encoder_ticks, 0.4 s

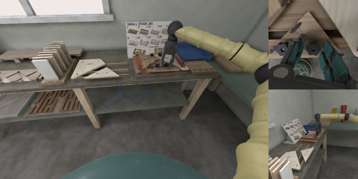R joints 98 47 91 90 95 97 58, 818 -273 70, 0 0 -100, -25 -97 0, 44. Torso joints 406. Base. Head -2 45. Camera 132 -4 495, 71 -3 -71, -4 -100 0
3159,2581,3086,3075,3132,3149,2711,44,406,0,0,2048,2021,2559

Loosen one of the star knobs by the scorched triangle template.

3169,2581,3071,3075,3139,3144,3254,44,405,0,0,2048,2021,2559
